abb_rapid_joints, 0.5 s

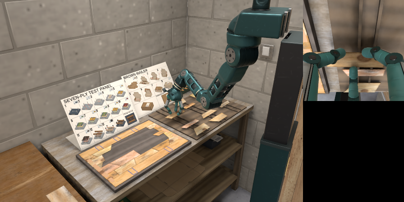R joints 35 26 82 40 -98 108, 494 -202 85, 0 -1 -100, -69 -72 0, 39, tips 0 -26 152, 24 14 152, -26 15 153. Torso joints 725. Base. Camera -193 1074 867, 50 -75 -44, -84 -55 -3
MoveAbsJ [34.5,26.3,81.6,39.6,-97.6,108.1], vmax, fine, tool0;
g_MoveTo 39.2;
Set_thumb [0.0,-26.3,152.0];
Set_index [23.8,13.7,152.2];
Set_middle [-26.0,15.0,153.0];
Set_torso [725.0];
Set_base [0.0,0.0,0.0];

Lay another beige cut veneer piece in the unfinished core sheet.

MoveAbsJ [18.4,25.1,83.8,36.1,-88.1,118.9], vmax, fine, tool0;
g_MoveTo 23.8;
Set_thumb [0.0,-25.5,151.7];
Set_index [21.0,11.9,151.1];
Set_middle [-20.7,11.8,151.3];
